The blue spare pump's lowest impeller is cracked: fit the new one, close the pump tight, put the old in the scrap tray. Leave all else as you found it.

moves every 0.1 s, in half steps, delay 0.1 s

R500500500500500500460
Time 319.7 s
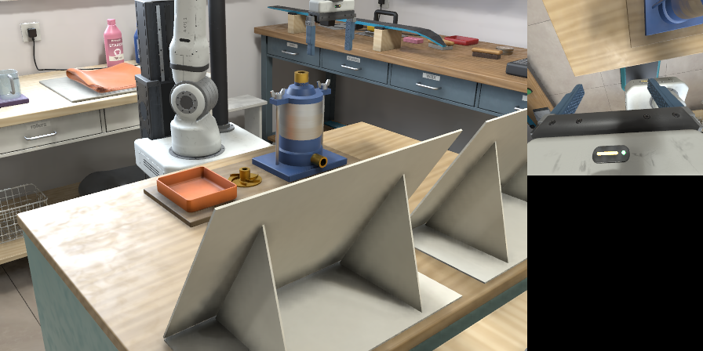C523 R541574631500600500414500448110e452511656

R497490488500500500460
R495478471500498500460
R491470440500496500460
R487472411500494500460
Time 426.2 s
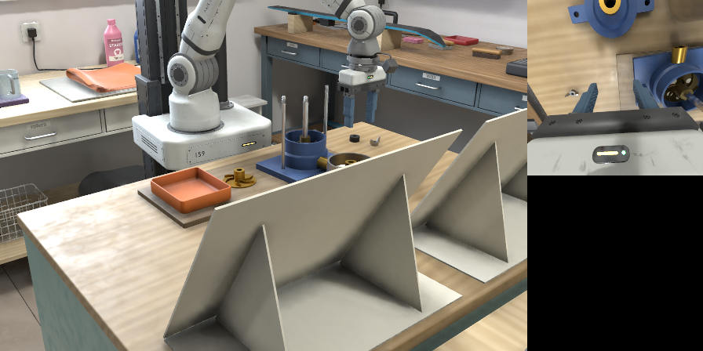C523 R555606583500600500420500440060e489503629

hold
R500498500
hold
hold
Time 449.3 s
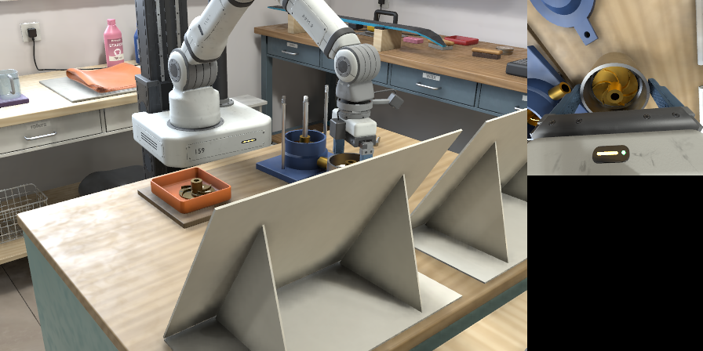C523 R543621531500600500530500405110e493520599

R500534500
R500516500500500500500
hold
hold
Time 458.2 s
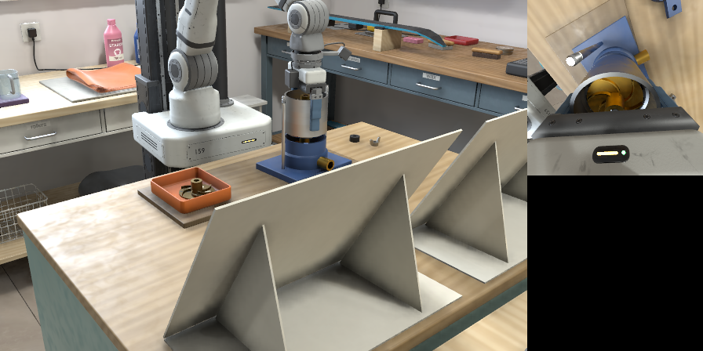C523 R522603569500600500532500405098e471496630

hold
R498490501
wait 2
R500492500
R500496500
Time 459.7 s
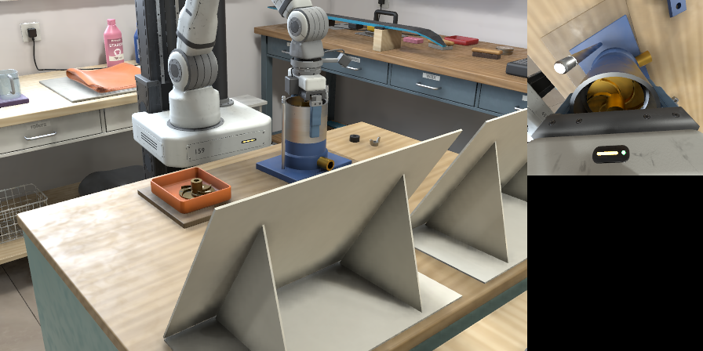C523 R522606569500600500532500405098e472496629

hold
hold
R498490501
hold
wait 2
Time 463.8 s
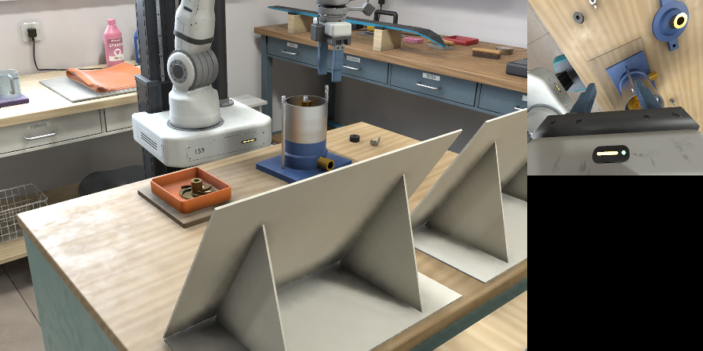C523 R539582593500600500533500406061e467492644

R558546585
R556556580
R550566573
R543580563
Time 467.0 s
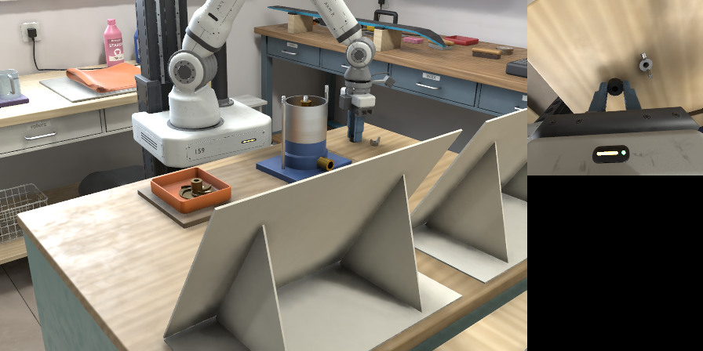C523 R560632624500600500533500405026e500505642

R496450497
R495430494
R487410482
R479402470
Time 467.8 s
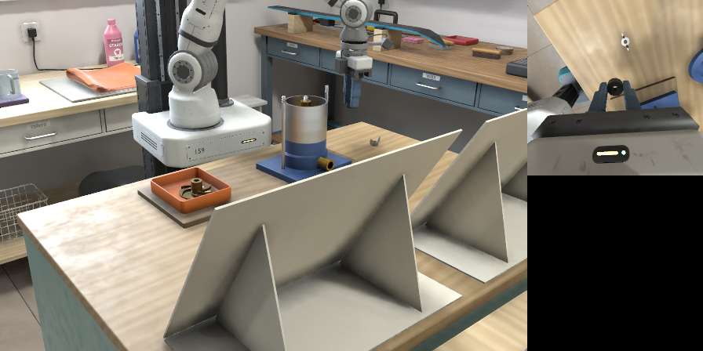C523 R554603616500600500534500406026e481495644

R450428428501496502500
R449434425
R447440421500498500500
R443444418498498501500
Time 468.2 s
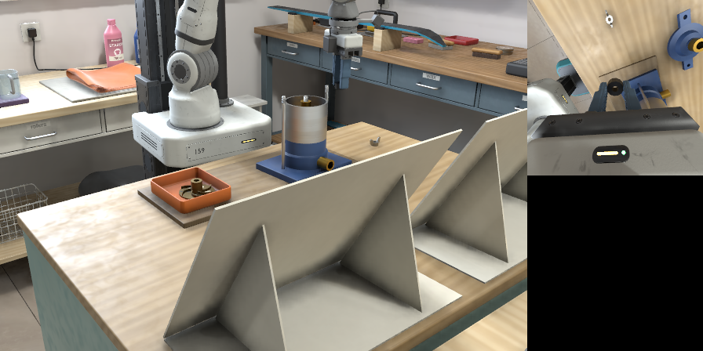C523 R544588602500600501535500406026e471493644

R441452417498496501500
R442458415
R441464413500496500500
R441472413
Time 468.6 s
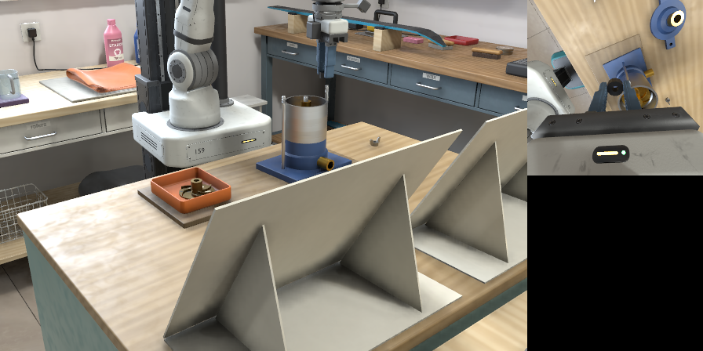C523 R533578585500600500537500407026e465492642

R451490430
R468506451498498501500
R484510475
R492506488
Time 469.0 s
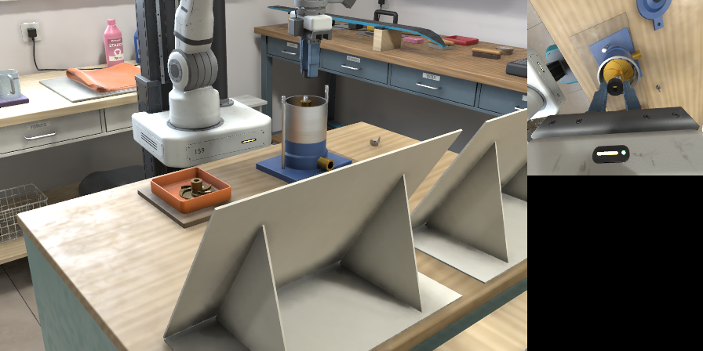C523 R523575570500600500539500408026e464492638

hold
hold
R500500500
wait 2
R500520500
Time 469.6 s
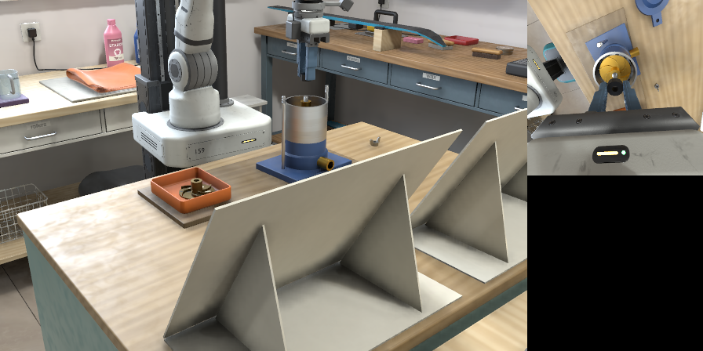C523 R522576569500600500539500408026e465492638

R501540502
R500544500
R500532500
R498522501
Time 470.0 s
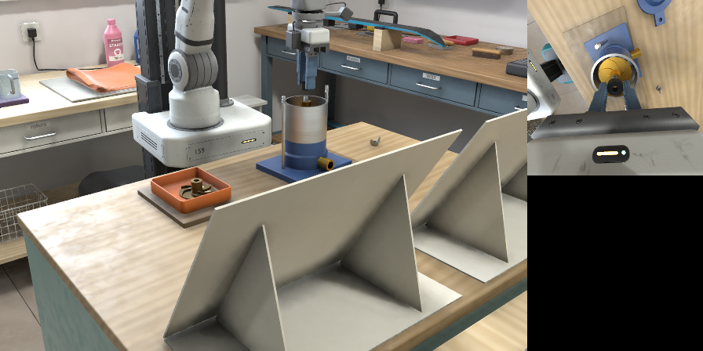C523 R522582569500600500539500408026e466493636

R498518501
R500516500
R500514500
hold
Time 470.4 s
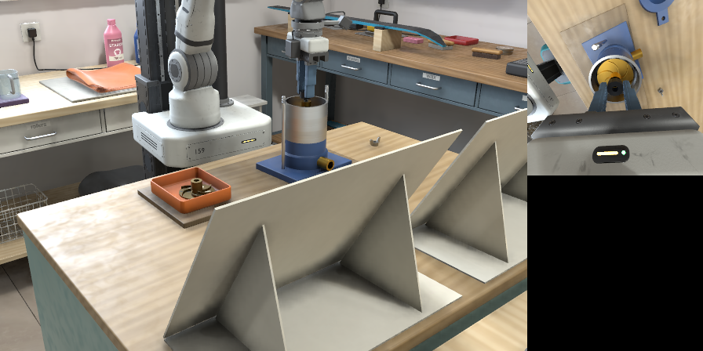C523 R522587569500600500539500408026e467493635

hold
R500502500500546500500
R500502500500584500500
R500502500500572500500
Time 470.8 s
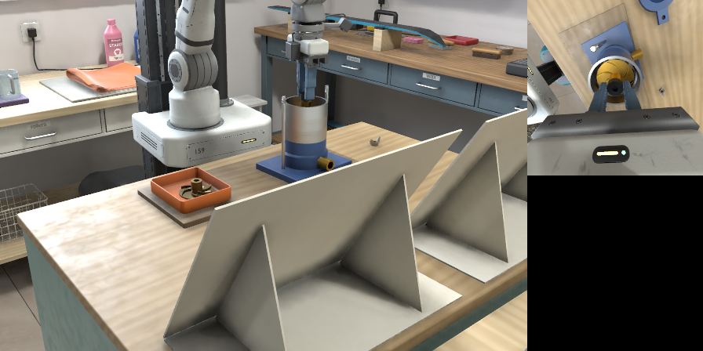C523 R522587569500600500530500405026e467493635

hold
hold
hold
R500502500500502500512
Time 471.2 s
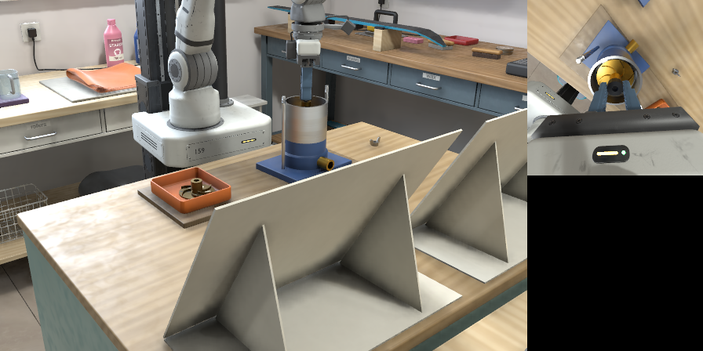C523 R522587569500600500500500400026e467493635

hold
hold
hold
R492498506
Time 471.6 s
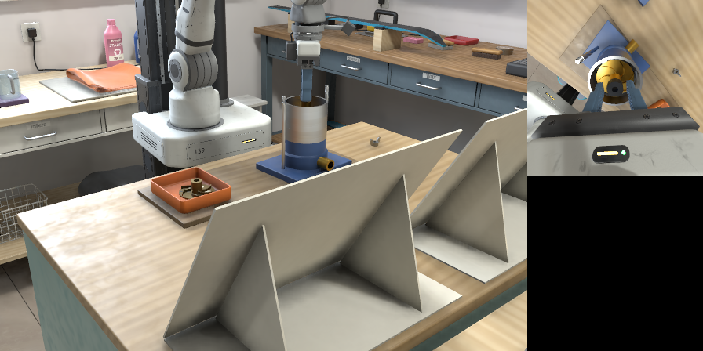C523 R522587569500600500499500400038e467493635

R478498515
R470496525
R475498532
R488498539
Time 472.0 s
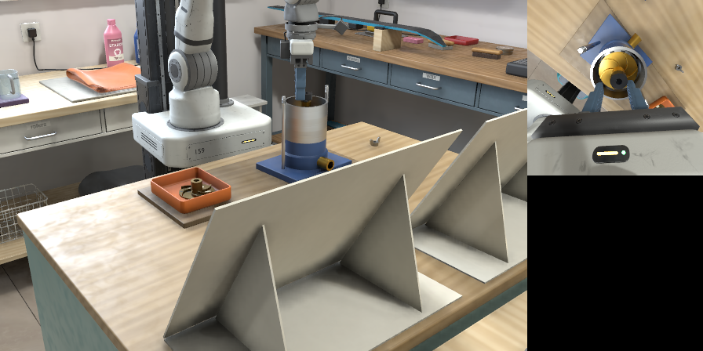C523 R518587572500600499498499400040e464492638

R504498545
R523498534
R535498519
R546498505
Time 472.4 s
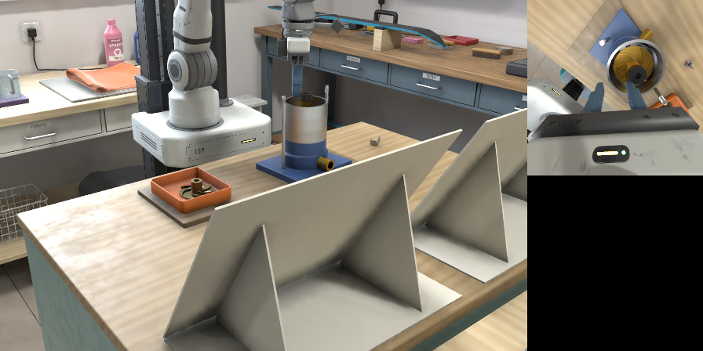C523 R518587579499600500498500400037e462491642

R550500494
R538500482
R526500470
R513500458
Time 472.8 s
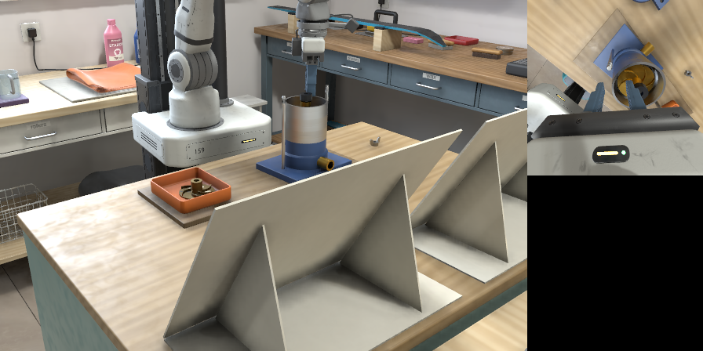C523 R527587578500600501498501400036e467493638

R496500453
R477500465
R460500481
R452500496
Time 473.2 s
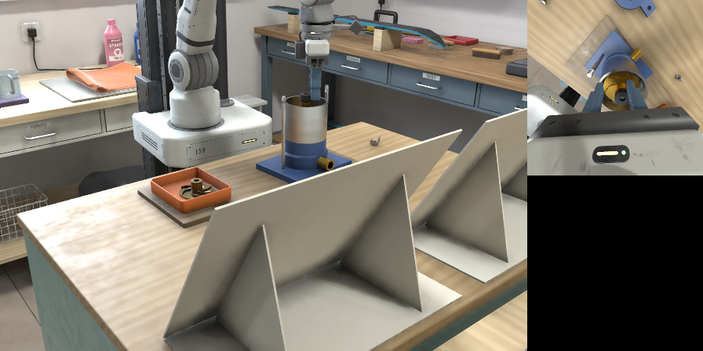C523 R525588571501600500499500400039e467493636

R454500506
R463500515
R473498528
R486498540
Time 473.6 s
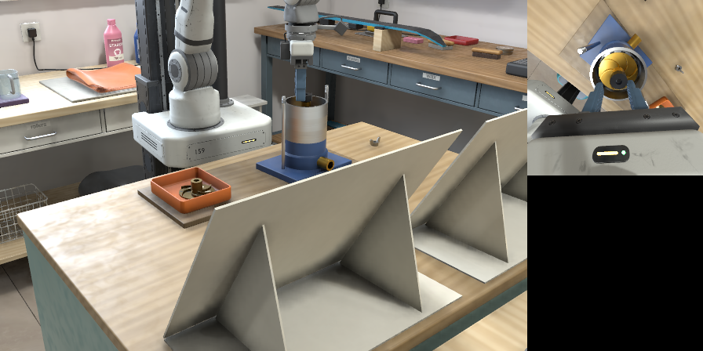C523 R518588571501600499499499400040e464492638

R504498545
R523500534
R535500519
R545500505
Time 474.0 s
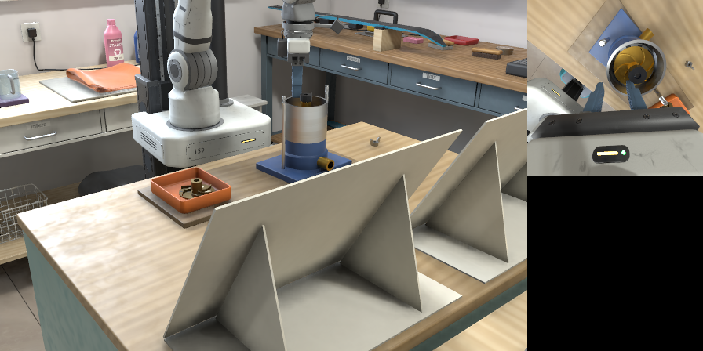C523 R518588579499600500498500400037e462491642

R548500495
R539500484
R528500471
R513500458
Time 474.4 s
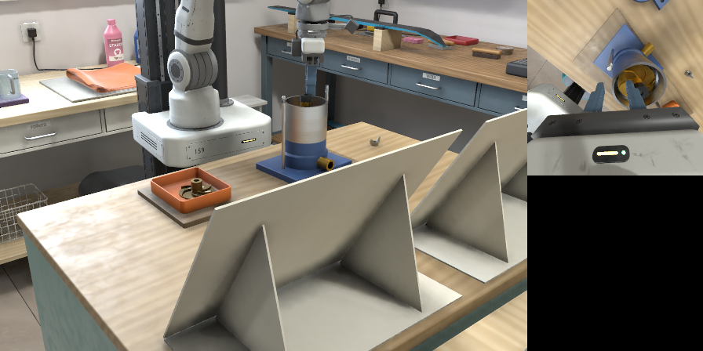C523 R527588578500600501498501400036e467493638

R496500453
R477500460
R461500470
R456500477
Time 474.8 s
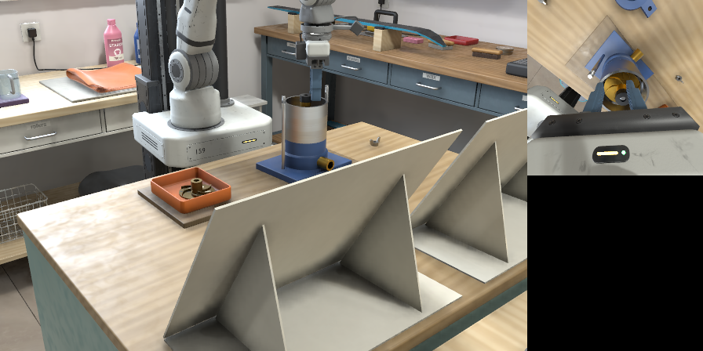C523 R527588572501600500499500400038e468494635

hold
hold
hold
hold
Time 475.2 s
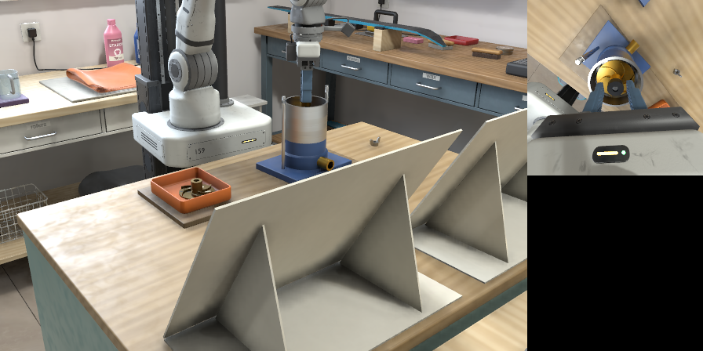C523 R522588569500600500499500400038e467493635

R500500500500500500476
hold
R500500500
hold
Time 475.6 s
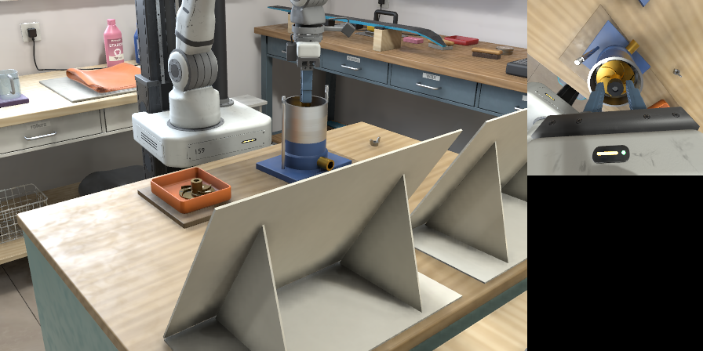C523 R522588569500600500499500400028e467493635

hold
hold
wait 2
R500498500500530500500
R500498500500560500500
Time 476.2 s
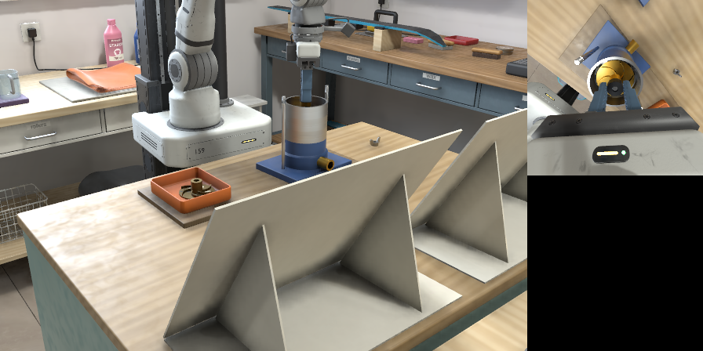C523 R522588569500600500498500400026e467493635

R500498500500578500500
R500500500500576500500
R500500500500552500500
hold
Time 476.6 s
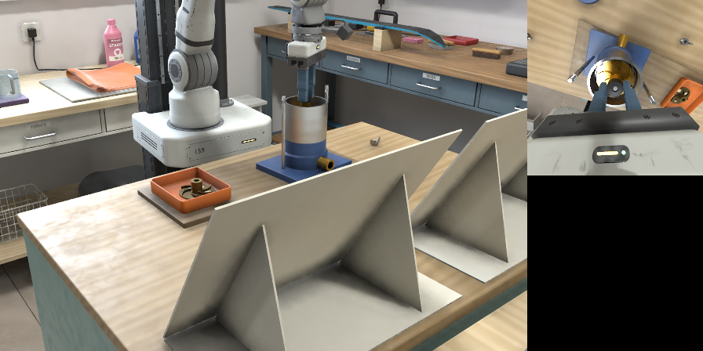C523 R522588569500600500451500413026e467493635

hold
hold
R498500501500504500512
hold
hold
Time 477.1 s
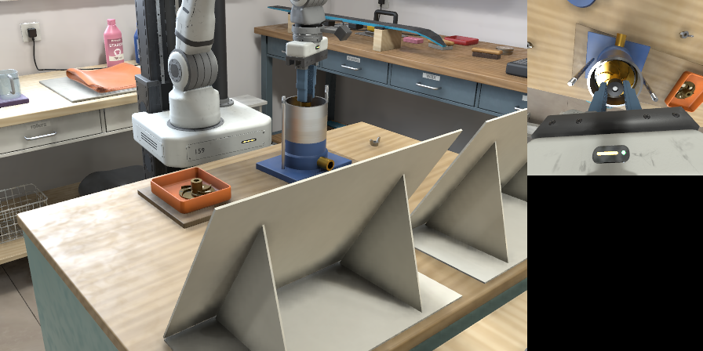C523 R522588569500600500448500415029e467493635

hold
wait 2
R500498500
hold
hold
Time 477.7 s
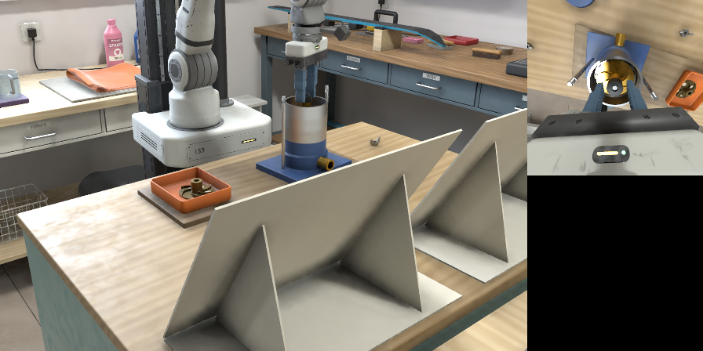C523 R522588569500600500447500415038e467493635

hold
R500484500500500500511
R506470499
R532472493500506500500
R565488487500512500500
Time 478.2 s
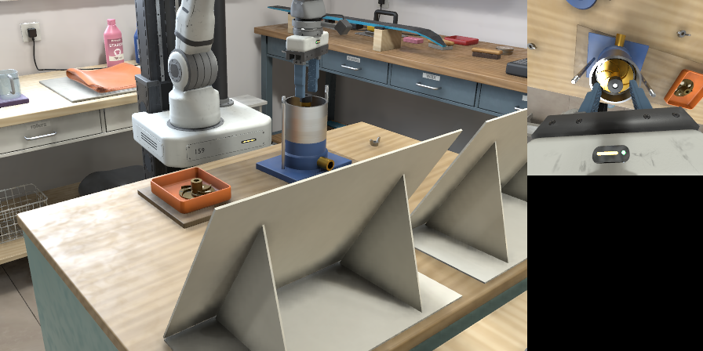C523 R523584569500600500447500415049e466493636

R592512479500516500500
R602526476500518500500
R604538477500518500500
R604542477500518500500
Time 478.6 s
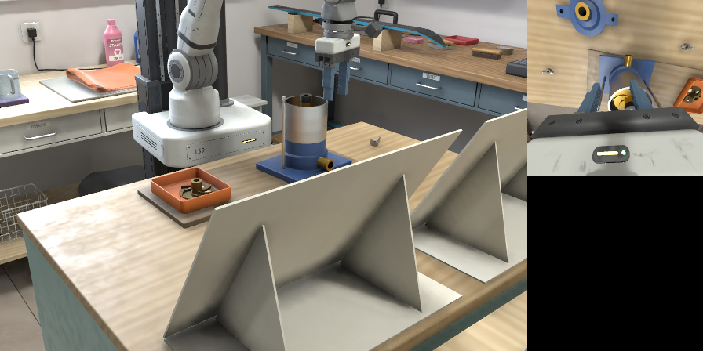C523 R543588565500600500436500423049e480500626

R602550478500518500500
R601554479499518498500
R594562480499518498500
R586566481499516498500
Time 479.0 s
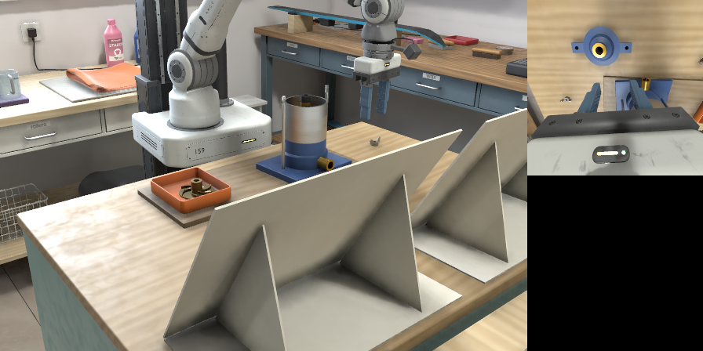C523 R561597561500600500428500431049e493508619

R562566486500512500500
R539558493499506498500
R516534497
R504512498499502498500
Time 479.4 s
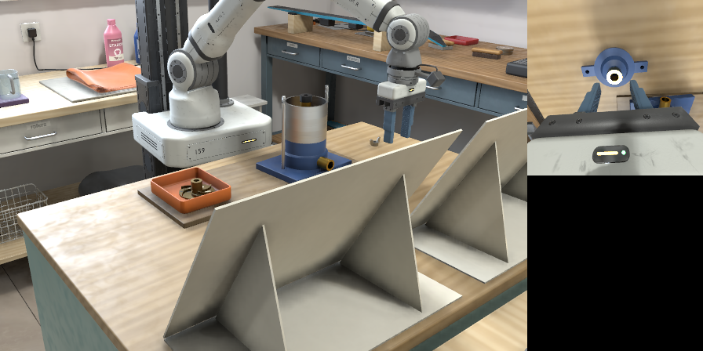C523 R573609558500600500423500436049e504518613

hold
hold
hold
R500514500
R502532499
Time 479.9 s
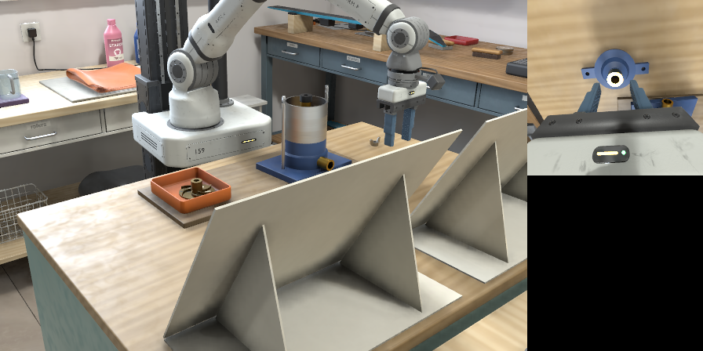C523 R573610558500600500423500436049e505519612

R502548499
R500552500
R498544501
R498530501
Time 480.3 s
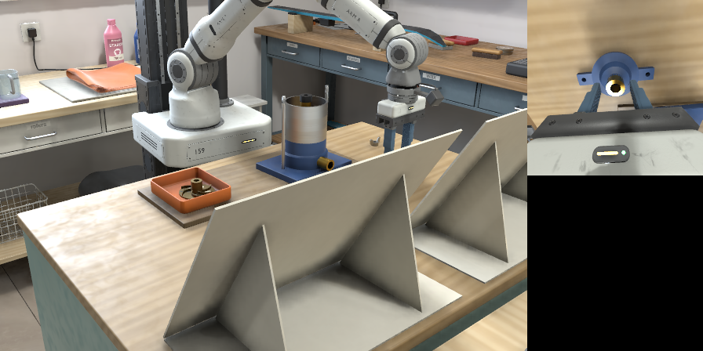C523 R573620558500600500423500436049e507522610

hold
R500504500
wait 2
R500498500500498500470
hold
